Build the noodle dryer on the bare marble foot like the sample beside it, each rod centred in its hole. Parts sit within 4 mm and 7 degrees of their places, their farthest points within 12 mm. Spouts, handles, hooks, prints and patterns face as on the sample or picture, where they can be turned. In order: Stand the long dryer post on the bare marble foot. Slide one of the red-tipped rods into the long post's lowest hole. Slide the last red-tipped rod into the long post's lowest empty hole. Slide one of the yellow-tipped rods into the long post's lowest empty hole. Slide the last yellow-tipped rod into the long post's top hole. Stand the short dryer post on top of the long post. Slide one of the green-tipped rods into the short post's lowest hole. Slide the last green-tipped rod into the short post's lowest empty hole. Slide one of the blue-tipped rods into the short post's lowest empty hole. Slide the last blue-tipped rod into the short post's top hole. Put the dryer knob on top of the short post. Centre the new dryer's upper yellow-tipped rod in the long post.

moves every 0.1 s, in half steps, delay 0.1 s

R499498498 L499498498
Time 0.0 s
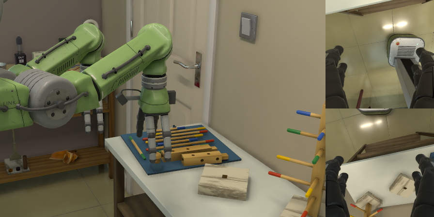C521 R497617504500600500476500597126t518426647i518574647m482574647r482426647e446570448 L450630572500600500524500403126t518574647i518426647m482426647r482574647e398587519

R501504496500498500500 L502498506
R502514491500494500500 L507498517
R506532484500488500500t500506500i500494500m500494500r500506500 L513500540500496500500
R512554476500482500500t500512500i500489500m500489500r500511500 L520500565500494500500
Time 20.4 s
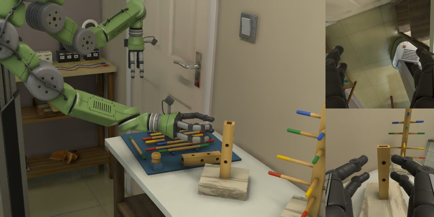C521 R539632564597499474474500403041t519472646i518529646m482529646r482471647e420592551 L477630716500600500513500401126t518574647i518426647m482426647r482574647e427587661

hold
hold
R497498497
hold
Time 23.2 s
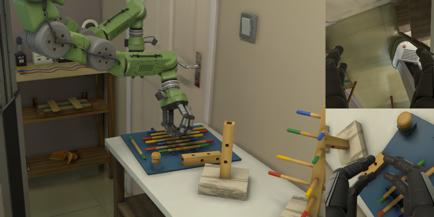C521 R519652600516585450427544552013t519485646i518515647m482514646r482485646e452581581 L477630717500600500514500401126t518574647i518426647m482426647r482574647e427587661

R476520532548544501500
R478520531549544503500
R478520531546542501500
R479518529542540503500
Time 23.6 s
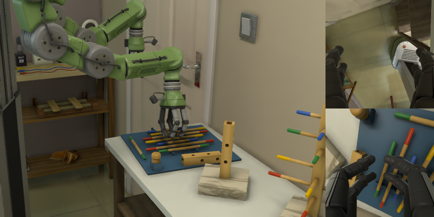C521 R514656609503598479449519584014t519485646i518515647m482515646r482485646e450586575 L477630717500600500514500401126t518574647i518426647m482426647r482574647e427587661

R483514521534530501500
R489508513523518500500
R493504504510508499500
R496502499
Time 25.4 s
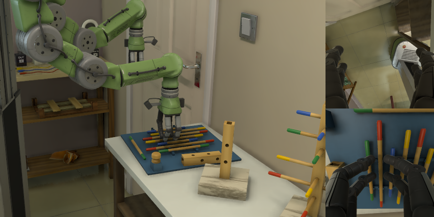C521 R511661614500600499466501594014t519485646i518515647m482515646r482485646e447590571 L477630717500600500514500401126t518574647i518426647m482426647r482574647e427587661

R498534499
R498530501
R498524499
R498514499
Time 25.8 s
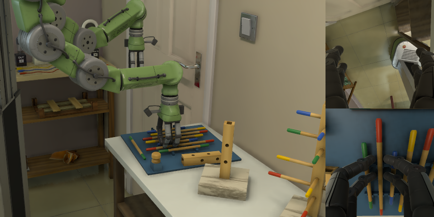C521 R511668614500600500466500594014t519485646i518515647m482515646r482485646e448591571 L477630717500600500514500401126t518574647i518426647m482426647r482574647e427587661

hold
R498504499
Rt500502500i500498500m500499500r500502500
Rt500504500i500496500m500497500r500504500
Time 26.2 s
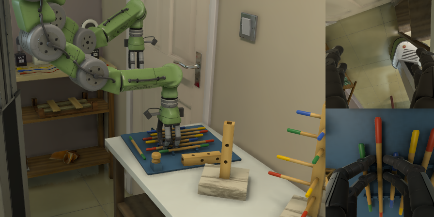C521 R511669614500600500466500594012t519485646i518513646m482513646r482486646e448592571 L477630717500600500514500401126t518574647i518426647m482426647r482574647e427587661

Rm500497501
Rt500504501i500496501m500497501r500499501
Rt500502499i500496499m500497499r500504499
Rt500507496i500489494m500490494r500512494
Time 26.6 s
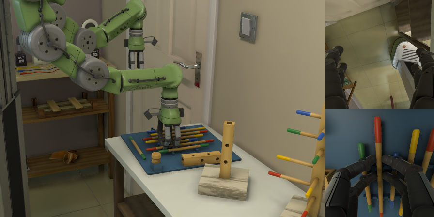C521 R511669614500600500466500594007t519488647i518511647m482511647r482488647e448592571 L477630717500600500514500401126t518574647i518426647m482426647r482574647e427587661

Rt500512493i500482490m500483491r500520490
R497500497t500513494
Rr500518492
R498490499
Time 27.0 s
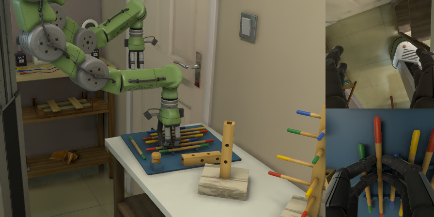C521 R511670614500600500466500594004t519489646i518509645m482510645r482489645e448592571 L477630717500600500514500401126t518574647i518426647m482426647r482574647e427587661

R498478499
R499462498
R499452498e499484498 Le501502502
R498458499
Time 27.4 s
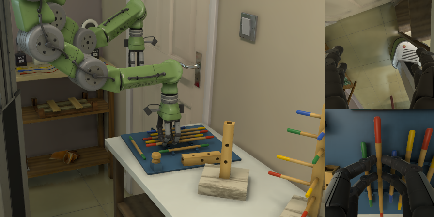C521 R511664614500600500466500594004t519489646i518510645m482510645r482490646e447591571 L477630717500600500514500401126t518574647i518426647m482426647r482574647e427587661

R498470499
R498486499
hold
R499498498
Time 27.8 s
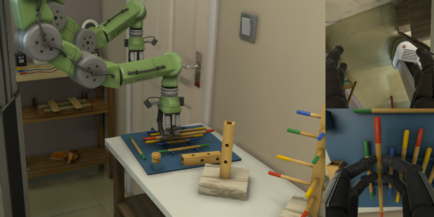C521 R511659614500600500466500594004t519489646i518510645m482510645r482490646e447589570 L477630717500600500514500401126t518574647i518426647m482426647r482574647e427588661

hold
R496498495
R494496485500496500500
R490492472500490500500
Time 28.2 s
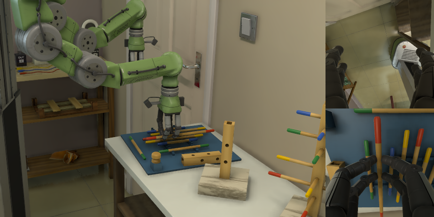C521 R510659614500600500466500594004t519489646i518510645m482510645r482490646e447589570 L477630717500600500514500401126t518574647i518426647m482426647r482574647e427588661

R483488447500480500500
R476484424500472500500
R472482410500466500500
R475480405500464500500
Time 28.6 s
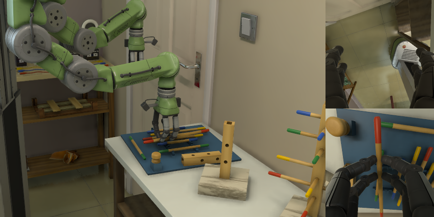C521 R507656601500600501451500587004t519489646i518509645m482510645r482490646e441591564 L477630717500600500514500401126t518574647i518426647m482426647r482574647e427588661

R480482402501462502500
R484482401500462500500
R490484399500462500500
R494486400498462501500
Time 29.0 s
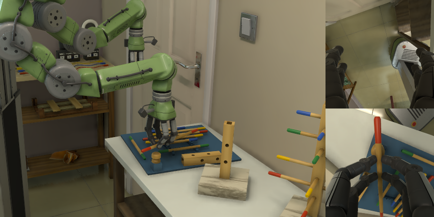C521 R503653581500600502429499571004t519489646i518509645m482510645r482490646e431592555 L477630716500600500514500401126t518574647i518426647m482426647r482574647e427588661

R502488398498462501500
R507490398498464501500
R513492399500464500500
R520492401500464500500
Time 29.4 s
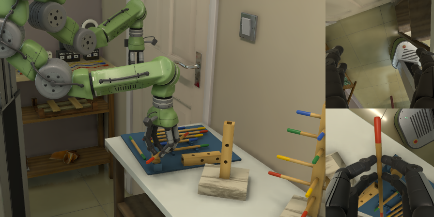C521 R504650560500600502413499550004t519489646i518509645m482510645r482490646e428591550 L477630717500600500514500401126t518574647i518426647m482426647r482574647e427588661

R526494401498466501500
R533496403498472499500
R537500404498482499500
R544500405500490500500
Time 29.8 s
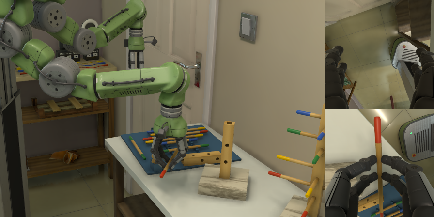C521 R511650537500600502404499528004t519489646i518509645m482510645r482490646e435588545 L477630716500600500514500401126t518574647i518426647m482426647r482574647e427588661

R550502407
R556504411
R559506415498500499500
R564506417e576468460 Le500502500
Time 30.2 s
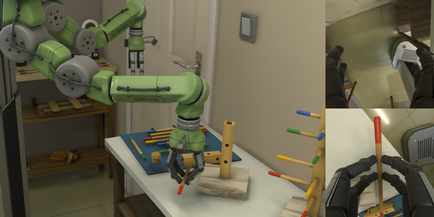C521 R523651518499600502403498526004t519489646i518509645m482510645r482490646e449584538 L477630716500600500514500401126t518574647i518426647m482426647r482574647e427588661

R566508425
R567506435
R554506458
R541502482
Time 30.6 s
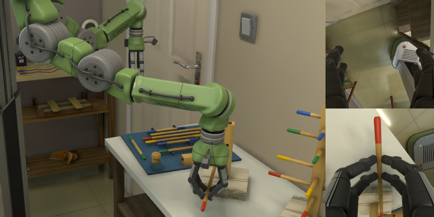C521 R535652505499600502403498526004t519489646i518509645m482510645r482490646e462578531 L477630716500600500514500401126t518574647i518426647m482426647r482574647e427588661

R522502504
R510498512
R501498510
hold
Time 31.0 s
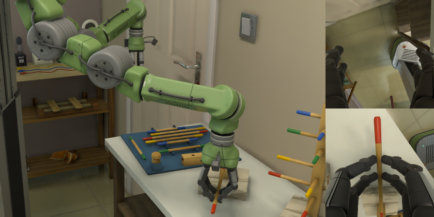C521 R540653506499600501404499526004t519489646i518509645m482510645r482490646e468575529 L477630716500600500514500401126t518574647i518426647m482426647r482574647e427588661

hold
R498500501
hold
hold
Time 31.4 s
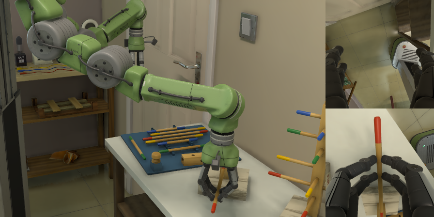C521 R540653506500600501404499526004t519489646i518509645m482510645r482490646e468576530 L477630716500600500514500401126t518574647i518426647m482426647r482574647e427588661

R497498503
hold
hold
R498498501
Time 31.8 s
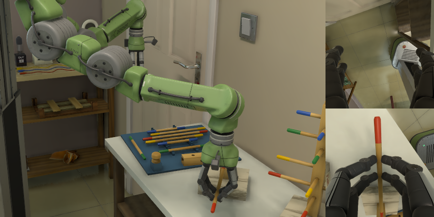C521 R540653506500600501404499526004t519489646i518509645m482510645r482490646e468576530 L477630716500600500514500401126t518574647i518426647m482426647r482574647e427588661

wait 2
R501498502
R502498506
R503496512499500498500
R505498517
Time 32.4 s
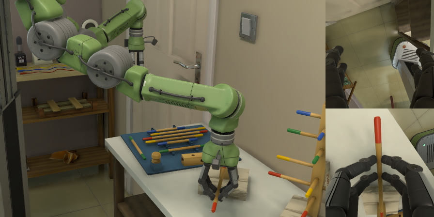C521 R540653507500600501404499526004t519489646i518509645m482510645r482490646e468576530 L477630716500600500514500401126t518574647i518426647m482426647r482574647e427588661

R504498520
R504498520
R502498516502500499500
R501498510
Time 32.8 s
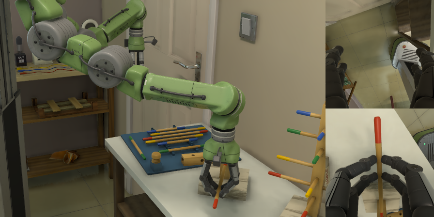C521 R542653511500600501404500526004t519489646i518509645m482510645r482490646e468576532 L477630716500600500514500401126t518574647i518426647m482426647r482574647e427588661

hold
hold
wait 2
R500498508
R504498520
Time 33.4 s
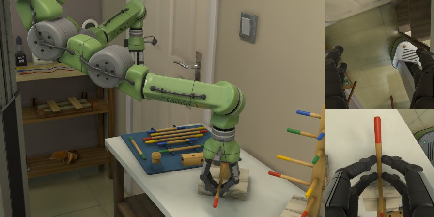C521 R542653512500600502404500526004t519489646i518509645m482510645r482490646e468576532 L477630716500600500514500401126t518574647i518426647m482426647r482574647e427588661

R510498541
R512496559498500499500
R516496570
R517498574
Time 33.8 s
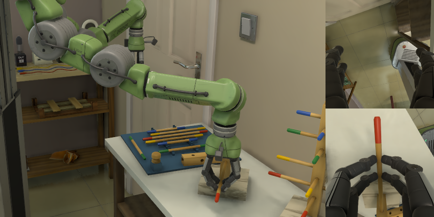C521 R544653522501600501403501526004t519489646i518509645m482510645r482490646e469577538 L477630716500600500514500401126t518574647i518426647m482426647r482574647e427588661

R517498576
R517500576
R515500568
R512498559
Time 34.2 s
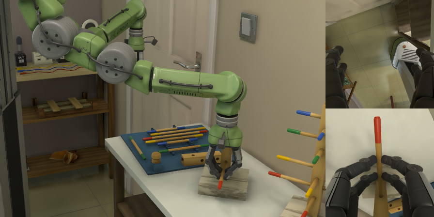C521 R548653536501600500404501526004t519489646i518509645m482510645r482490646e472576543 L477630716500600500514500401126t518574647i518426647m482426647r482574647e427588661

R507498540
R504498522
R500498508
hold
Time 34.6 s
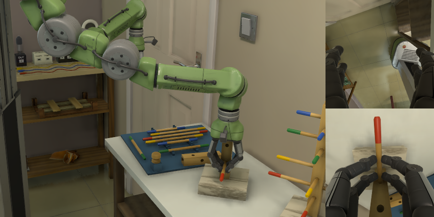C521 R551653545501600501403501526004t519489646i518509645m482510645r482490646e474575547 L477630717500600500514500401126t518574647i518426647m482426647r482574647e427588661

hold
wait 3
R497498497
hold
hold
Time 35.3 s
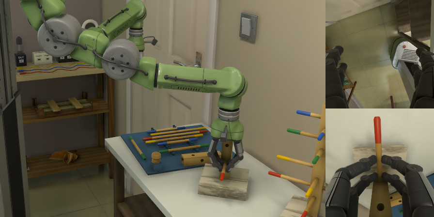C521 R550653545501600501403501526004t519489646i518510645m482510645r482490646e474575547 L477630716500600500514500401126t518574647i518426647m482426647r482574647e427588661

hold
Rt500506497i500491496m500491496r500509496
Rt500499500i500499500m500499500r500501500
Ri500501500m500501500r500499500
Rt500499500i500502500m500501500r500499500
R497494497
R496486493
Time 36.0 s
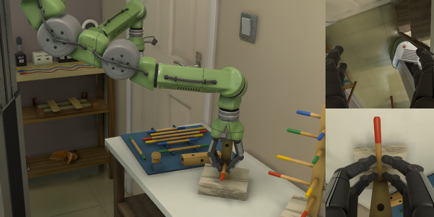C521 R550652545501600501403501526009t519487646i518512646m482512646r482488646e474575546 L477630716500600500514500401126t518574647i518426647m482426647r482574647e427588661

R490476486
R480468481500502500500i500501500m500501500r500499500
R463472488500508500500t500499500i500502500m500502500r500498500
R442484508501514502500i500502501m500502501
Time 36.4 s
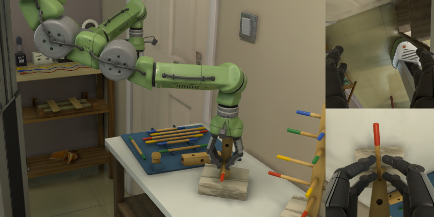C521 R549648543501600501404501527009t519487646i518512646m482512646r482488646e471575546 L477630717500600500514500401126t518574647i518426647m482426647r482574647e427588661

R424498532501520502500t500498501i500502501m500502501
R417506551500522500500
R414512564501524502500
R416514570501526502500
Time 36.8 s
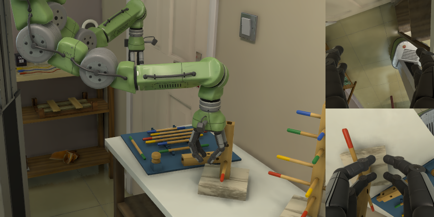C521 R535647548502600501408501539013t519485647i518514647m482514647r482486646e457583548 L477630716500600500514500401126t518574647i518426647m482426647r482574647e427588661

R421514574501526502500r500499501
R427514579501526502500
R434514583501526502500
R439514586501526502500
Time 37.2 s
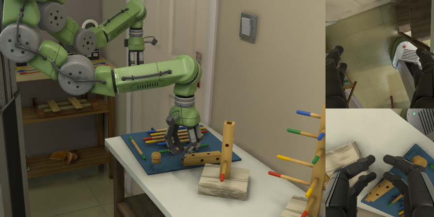C521 R519649564501600500417501555014t519485647i518514647m482514647r482485647e441589552 L477630717500600500514500401126t518574647i518426647m482426647r482574647e427588661

R446514590500526500500
R454514594502526499500
R463514598502526501500
R473514601502524501500
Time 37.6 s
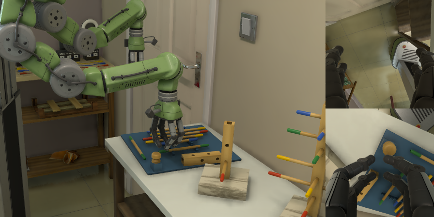C521 R507653583501600500429501570014t519485647i518514647m482514647r482485647e434592556 L477630717500600500514500401126t518574647i518426647m482426647r482574647e427588661

R479512604502524499500
R486512604502526499500
R492512604502526499500
R498512604502526501500
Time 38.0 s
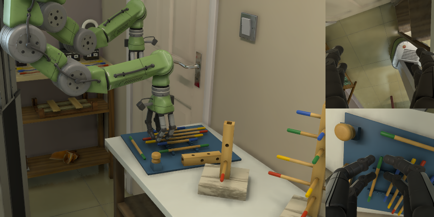C521 R503656605501600500443501582014t519485647i518514647m482514647r482485647e437593563 L477630717500600500514500401126t518574647i518426647m482426647r482574647e427588661

R506510602502526499500
R511508599502524499500
R510506580502520499500
R508502556502514499500
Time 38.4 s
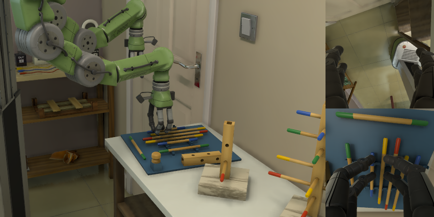C521 R504658629500600499461501592014t519485647i518514647m482514647r482485647e448588579 L477630717500600500514500401126t518574647i518426647m482426647r482574647e427588661

R504502530502508499500
hold
hold
hold
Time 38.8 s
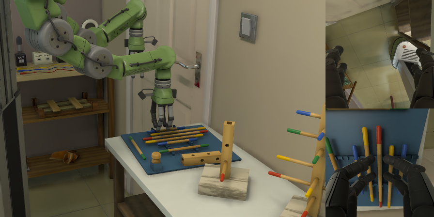C521 R505659635500600499466501594014t519485647i518514647m482514647r482485647e449586582 L477630717500600500514500401126t518574647i518426647m482426647r482574647e427588661

hold
hold
hold
R500498500
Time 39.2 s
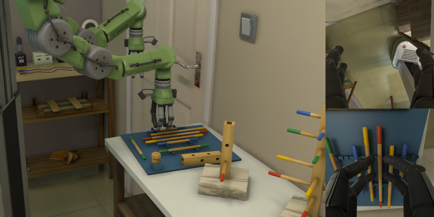C521 R505659635500600500466500594014t519485647i518514647m482514647r482485647e449586582 L477630717500600500514500401126t518574647i518426647m482426647r482574647e427588661

hold
R499498498
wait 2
R497504497
R497512497
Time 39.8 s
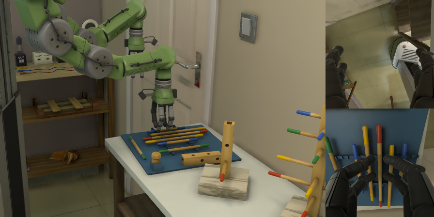C521 R505659635500600500466500594014t519485647i518514647m482514647r482485647e450586582 L477630717500600500514500401126t518574647i518426647m482426647r482574647e427588661

R497524497
R497534497
R495536497
R496532499502502499500
